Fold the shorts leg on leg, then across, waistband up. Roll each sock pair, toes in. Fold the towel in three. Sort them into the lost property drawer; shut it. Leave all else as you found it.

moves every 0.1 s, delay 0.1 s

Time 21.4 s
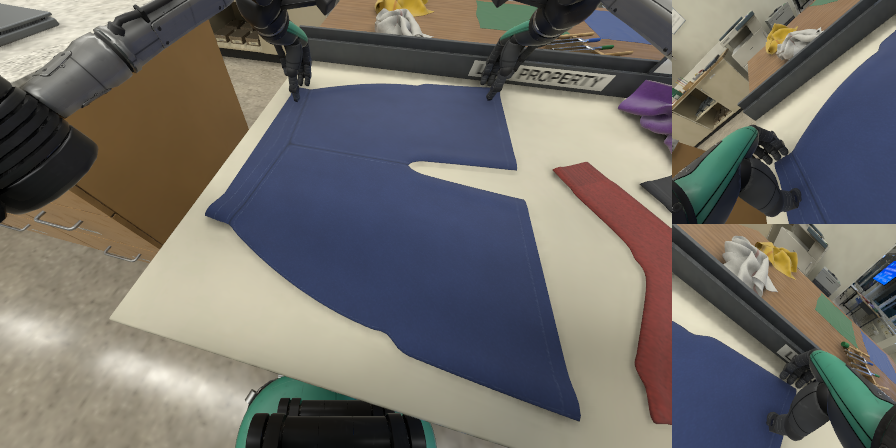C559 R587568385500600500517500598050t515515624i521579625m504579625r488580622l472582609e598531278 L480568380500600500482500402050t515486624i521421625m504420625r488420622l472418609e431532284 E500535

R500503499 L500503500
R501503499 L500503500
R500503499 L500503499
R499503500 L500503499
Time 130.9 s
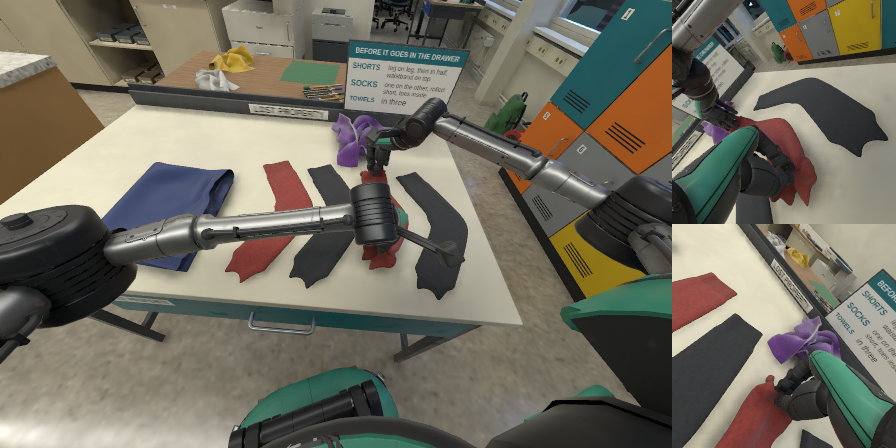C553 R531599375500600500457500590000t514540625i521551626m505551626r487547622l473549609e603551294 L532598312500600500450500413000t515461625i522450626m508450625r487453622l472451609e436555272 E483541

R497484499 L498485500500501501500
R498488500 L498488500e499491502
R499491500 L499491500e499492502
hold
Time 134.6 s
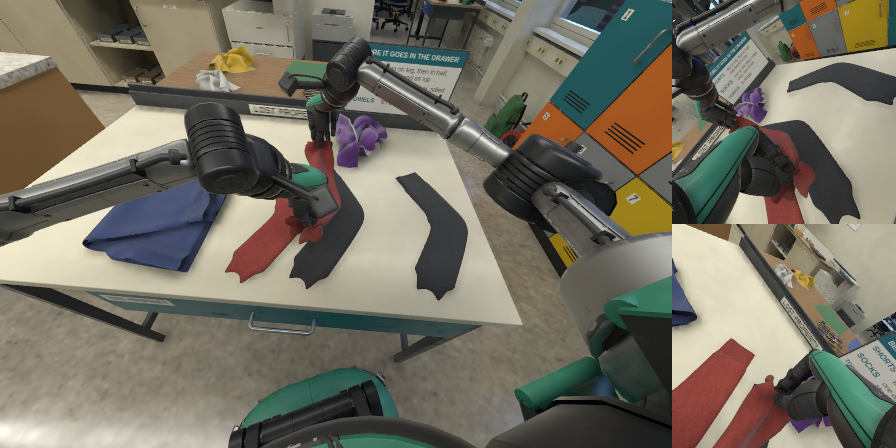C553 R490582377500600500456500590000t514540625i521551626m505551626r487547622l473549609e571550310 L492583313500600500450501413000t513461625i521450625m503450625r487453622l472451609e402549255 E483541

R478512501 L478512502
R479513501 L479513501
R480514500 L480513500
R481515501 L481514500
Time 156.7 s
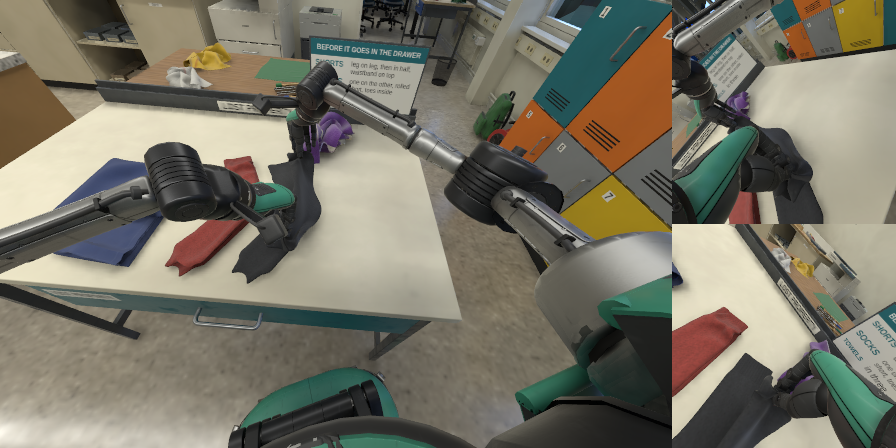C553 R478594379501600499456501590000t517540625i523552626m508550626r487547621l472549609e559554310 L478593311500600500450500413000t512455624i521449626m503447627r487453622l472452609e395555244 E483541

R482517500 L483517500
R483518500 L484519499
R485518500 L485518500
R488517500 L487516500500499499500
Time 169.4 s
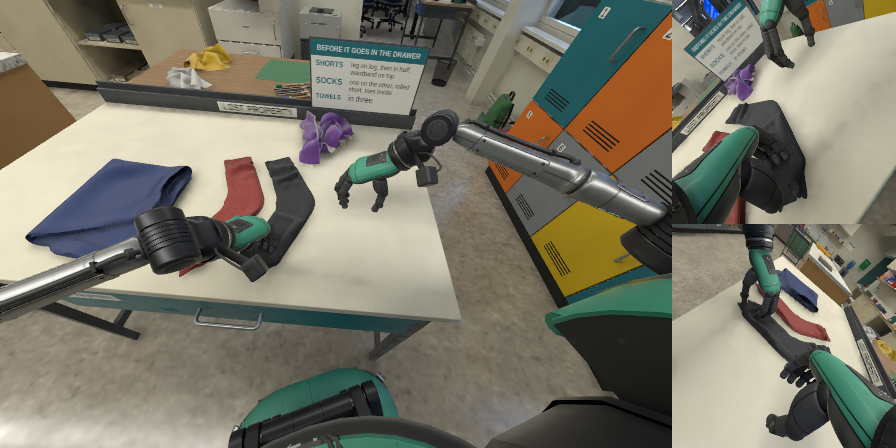C553 R520595336500600500401500516054t515512625i521581625m504581625r487582622l473583610e612549286 L469609306500600500464500407034t515478624i521430625m504429625r487428621l473426609e391560233 E483541

Lm500500501
hold
Lm500499501r500502500l500501500
Lt500495500i500502500m500501500r500506500l500506500
Lt500491499i500504500
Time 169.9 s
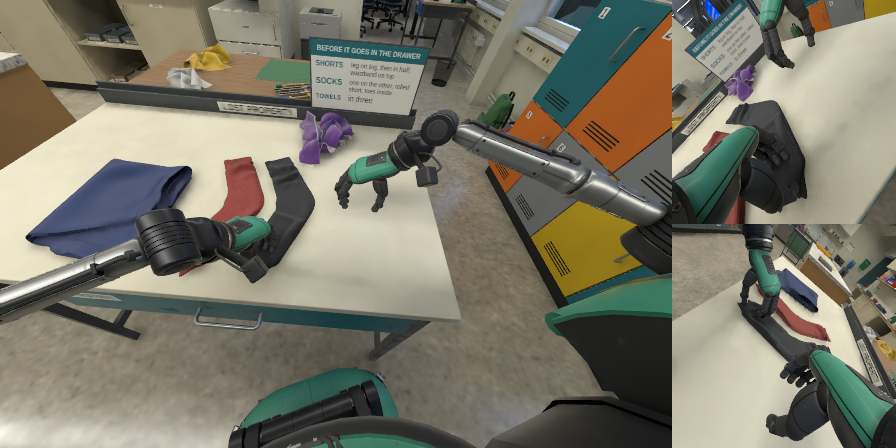C553 R520595336500600500401500516054t515512625i521581625m504581625r487582622l473583610e612549286 L469609306501600501464501407032t515477624i521430625m504429625r487430622l472428609e390561233 E483541

Lt500491499m500502500
Lt500495499r500502500l500503500
L500503499t501493499i500505499m500503500r500503500l500503500
L500503500t502482494i500512497m500506499
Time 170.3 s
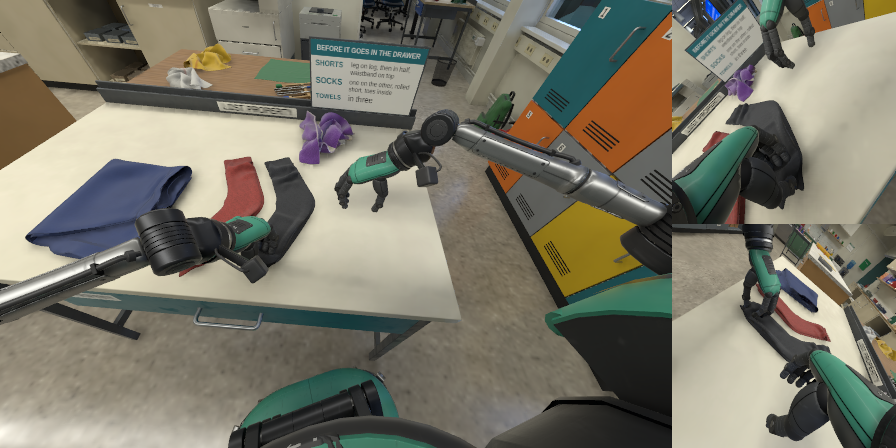C553 R520595336500600500401500516054t515512625i521581625m504581625r487582622l473583610e612549286 L469609306501600501464501407020t516468623i521433625m504432624r487435621l472433609e391561233 E483541

L500503501t503471487i500518494m500510497r500503500l500502500
L501503502t503475488i499516495m500509498r500503500l500503500
L501502502i499515495m500507498r500503500l500504500
L501503502t503481491m500506499r500503500
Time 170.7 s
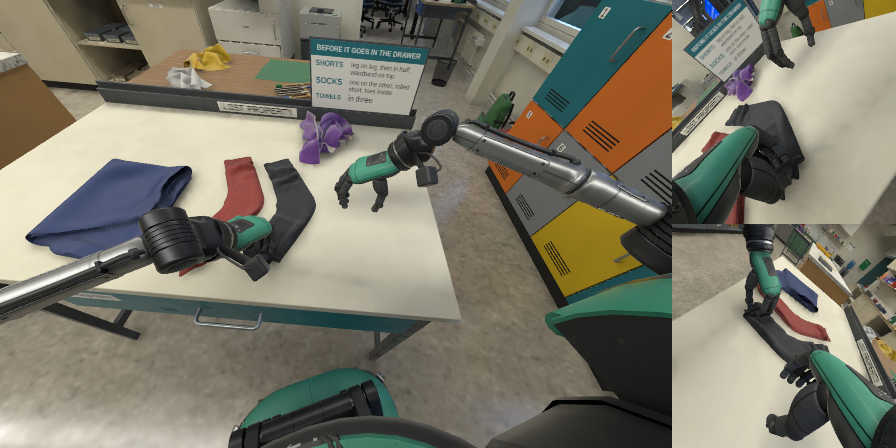C553 R520595336500600500401500516054t515512625i521581625m504581625r487582622l473583610e612549286 L469609307501600500464501407001t516456619i521440624m504439623r488439621l472437610e391561234 E483541

L500503503t503479489i500516494m500507498r500503500l500503500
L500503503t503478489i499517494m501507498r500503500l500503500
L501503503i499518494m501507498r500503500l500503500
L501503503t503477488
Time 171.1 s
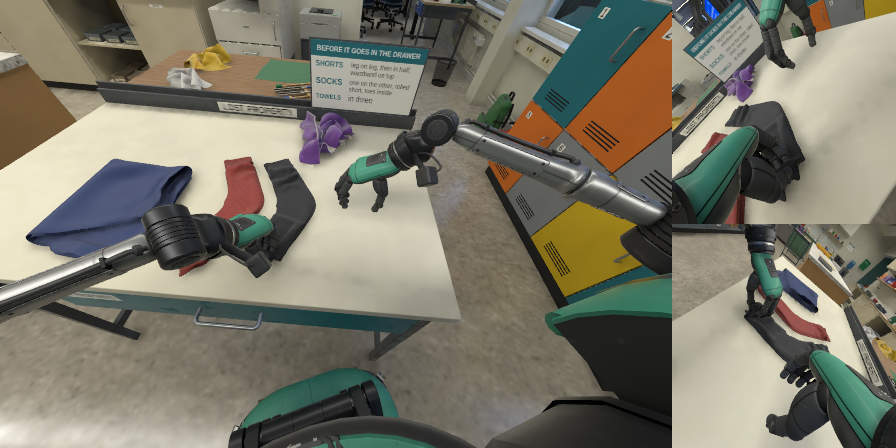C553 R520595336500600500401500516054t515512625i521581625m504581625r487582622l473583610e612549286 L470609308501600500464501407000t516456620i521440624m504441624r488443621l472441610e392561235 E483541

L501504503t503476488i499519493m500508497r500502500l500502500
L501503502t503475487m500508497r500502500l500502500
L500503502i499519492m500509497
L500504503t504474487i500520492r500502500l500502500
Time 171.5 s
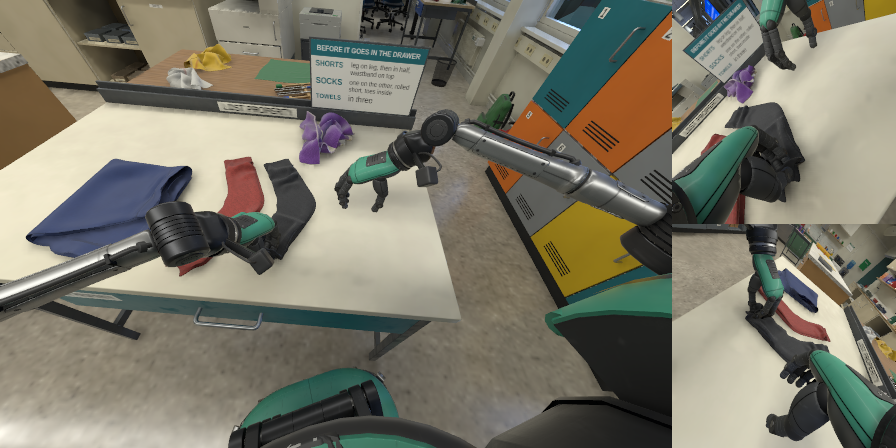C553 R520595336500600500401500516054t515512625i521581625m504581625r487582622l473583610e612549286 L470609309501600500464501407000t516456621i520441625m504442624r488445621l472443610e392561236 E483541

L500503503
Lt503474486i498521492m501509496
Lt503473485m501510496r500502500l501502500
Li498522491
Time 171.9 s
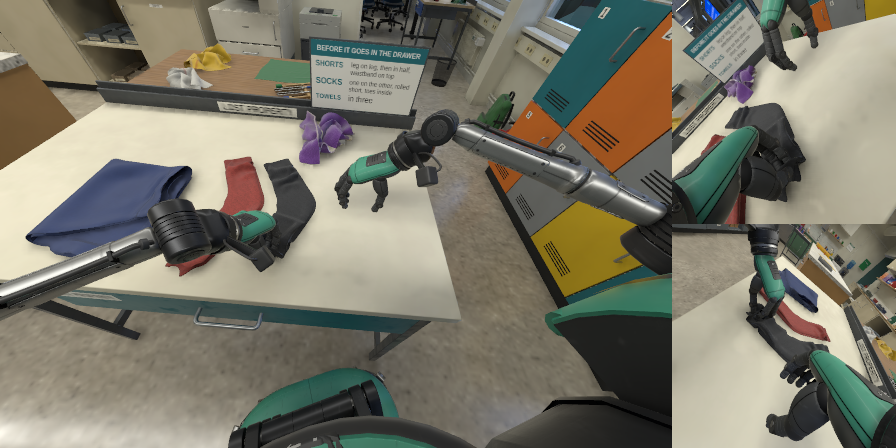C553 R520595336500600500401500516054t515512625i521581625m504581625r487582622l473583610e612549286 L470609310501600500464501407000t516456621i518441626m504443624r487447622l472445610e392561236 E483541

hold
Lt504472485
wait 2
L500500500498500501500i504522491m501510496r500501500
L499499501497500502500l500501500
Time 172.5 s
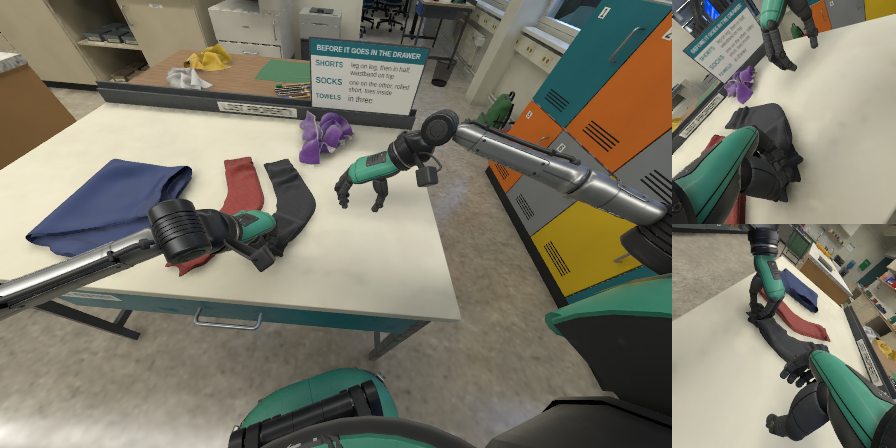C553 R520595336500600500401500516054t515512625i521581625m504581625r487582622l473583610e612549286 L470609310501600500464501407000t515456622i516441625m504443625r487448622l473446610e393561237 E483541

L499496502495500503500
L500492502493500503500
L501489502492500504500
L501488503492500504500i504523491
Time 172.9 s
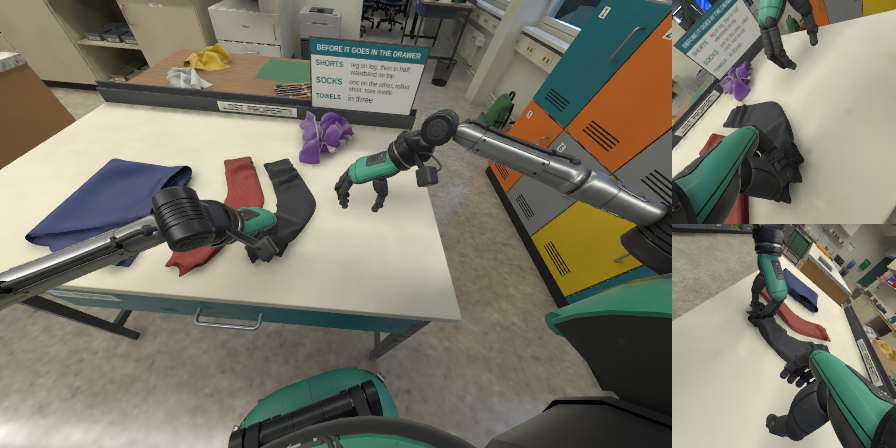C553 R520595336500600500401500516054t515512625i521581625m504581625r487582622l473583610e612549286 L470606310497600492464492407000t516456622i516441626m505443625r487449622l473447610e395559241 E483541

L501489504491500504500t504471484
L501490505490500504500m500510495
L502491506491500504500i504523490m500511495r500501500l500501500
L503493506491500504500
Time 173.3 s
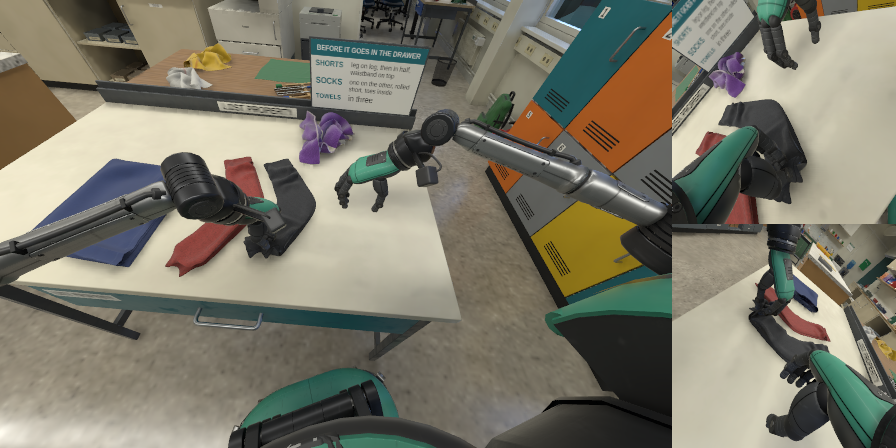C553 R520595336500600500401500516054t515512625i521581625m504581625r487582622l473583610e612549286 L470602311492597479465478409000t515456622i516442626m504444625r487449622l473447610e399557249 E483541

L503494507491500504500
L503495508491500504500t503470483r500501500
L504496508491500504500
L504498509491500504500i500524489
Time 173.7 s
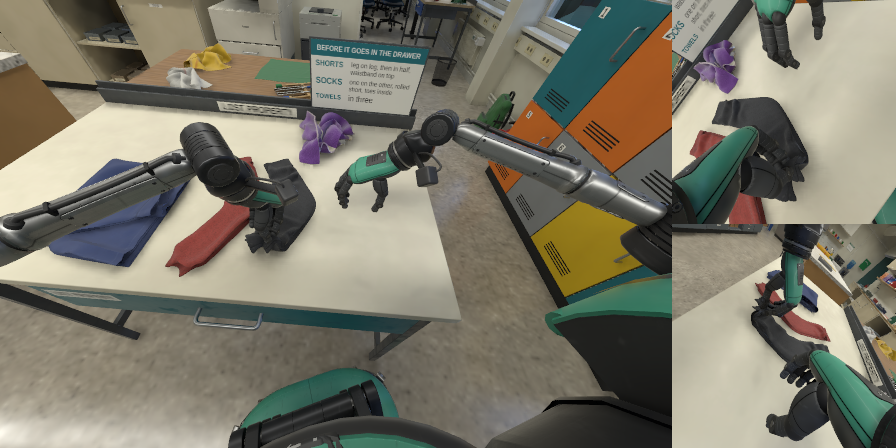C553 R520595336500600500401500516054t515512625i521581625m504581625r487582622l473583610e612549286 L471600314487593467467464413000t518456622i519441626m504446625r487450622l473448610e405554256 E483541

L504499510491500504500l500501500
L504501511491500504500
L505503512491500504500
L506505513491500504500
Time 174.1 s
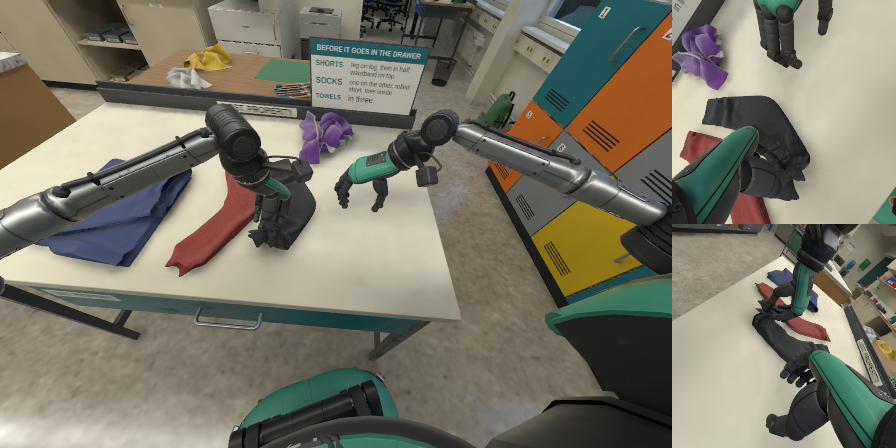C553 R520595336500600500401500516054t515512625i521581625m504581625r487582622l473583610e612549286 L473600318482587454469451419000t519456622i521442626m504446625r487450622l473449610e413553263 E483541

L505505512492500504500
L504505512493500503500
L504505509495500502500
L503504506497500502500
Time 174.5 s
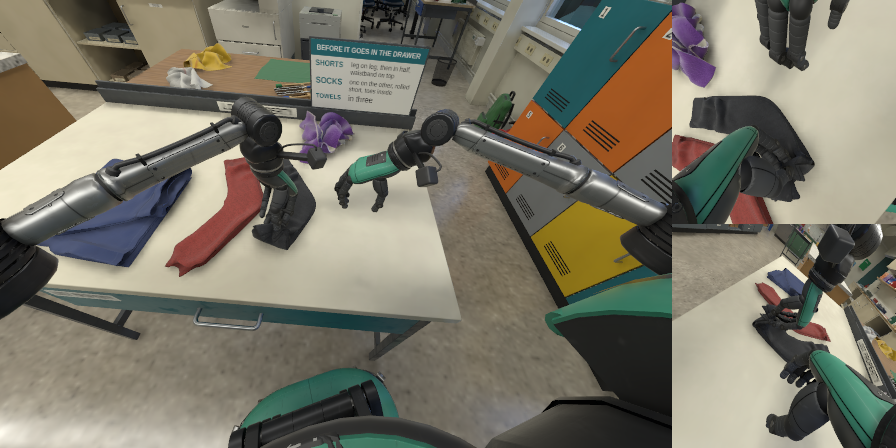C553 R520595336500600500401500516054t515512625i521581625m504581625r487582622l473583610e612549286 L475602323479580444471440425000t519456622i521442626m504446625r487450622l473449610e422552269 E483541

hold
hold
L500500500500500500500
hold
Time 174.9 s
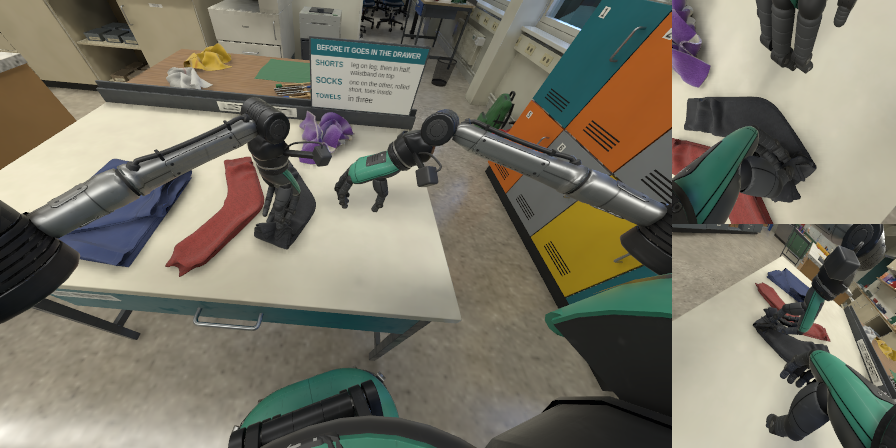C553 R520595336500600500401500516054t515512625i521581625m504581625r487582622l473583610e612549286 L475602324477579443472438426000t519456622i521442626m504446625r487450622l473449610e424552270 E483541

hold
Lt501471484i498524490
Lt500481490i499516493m501503497r500496501l499495500
Lt497501499i499502498m500494500r500489500l499487501
Lt496516502i499492499m500487501r500485500l499484500
